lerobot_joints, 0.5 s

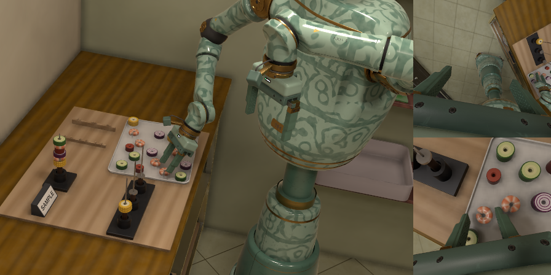R joints -4 54 -56 103 7 -56 -79, 270 -327 54, 48 -9 -87, -20 -98 -1, 48. L joints 128 43 -112 104 151 -107 90, 410 211 560, 0 0 -100, 0 -100 0, 110. Torso joints 601. Base. Camera 1271 1033 1254, -54 -64 -54, -80 58 12
{"right_j1.pos": -4.4, "right_j2.pos": 53.6, "right_j3.pos": -55.5, "right_j4.pos": 103.0, "right_j5.pos": 6.7, "right_j6.pos": -55.8, "right_j7.pos": -78.7, "right_grip.pos": 43, "left_j1.pos": 127.6, "left_j2.pos": 43.0, "left_j3.pos": -111.8, "left_j4.pos": 104.4, "left_j5.pos": 151.0, "left_j6.pos": -107.4, "left_j7.pos": 90.1, "left_grip.pos": 100, "t1.pos": 600.9, "forward.pos": 0.0, "left.pos": 0.0, "turn_left.pos": 0.0}

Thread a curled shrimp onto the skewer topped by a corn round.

{"right_j1.pos": -3.7, "right_j2.pos": 50.7, "right_j3.pos": -56.3, "right_j4.pos": 97.7, "right_j5.pos": 3.8, "right_j6.pos": -53.0, "right_j7.pos": -78.9, "right_grip.pos": 36, "left_j1.pos": 127.6, "left_j2.pos": 43.0, "left_j3.pos": -111.8, "left_j4.pos": 104.4, "left_j5.pos": 151.0, "left_j6.pos": -107.4, "left_j7.pos": 90.1, "left_grip.pos": 100, "t1.pos": 600.9, "forward.pos": 0.1, "left.pos": -0.1, "turn_left.pos": 0.0}
